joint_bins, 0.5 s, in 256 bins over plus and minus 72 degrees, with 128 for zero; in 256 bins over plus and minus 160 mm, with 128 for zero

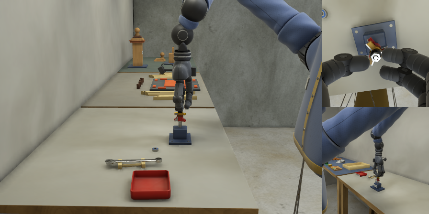R joints 134 26 -121 128 -59 25 -75, 574 -72 118, 0 0 -100, -12 -99 0, 15, tips 0 -20 159, 15 18 160, -15 18 160. Torso joints 563. Base. Camera 447 1229 440, 15 -96 -23, -99 -15 -1

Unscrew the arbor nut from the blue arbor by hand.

124 128 133 127 123 128 219 25 128 128 128 128 128 128 128 128 128 128 128 128 128
